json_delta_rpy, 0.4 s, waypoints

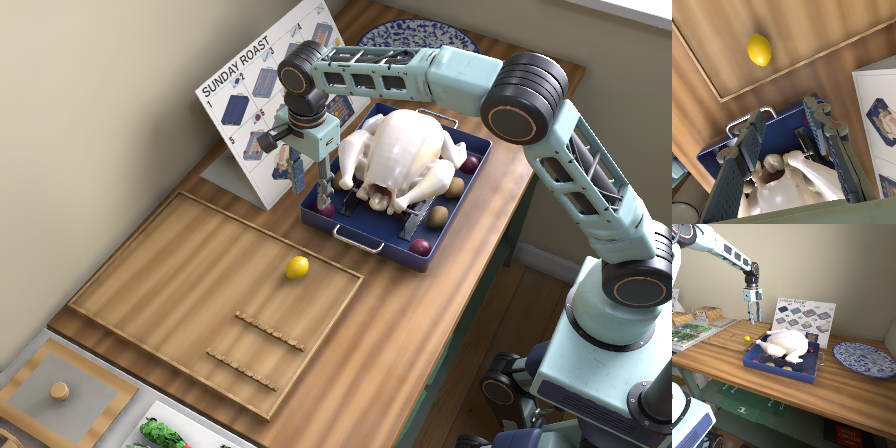R 595 46 176, 0 1 -100, 98 -18 0, 50. Base. Camera 125 779 1148, 31 -55 -78, -87 -49 0

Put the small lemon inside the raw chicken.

{"arm": {"position": {"x": 0.0, "y": 0.1, "z": -0.1}}, "base": {"forward": 0.0, "left": 60.7, "turn_left": -0.1}}
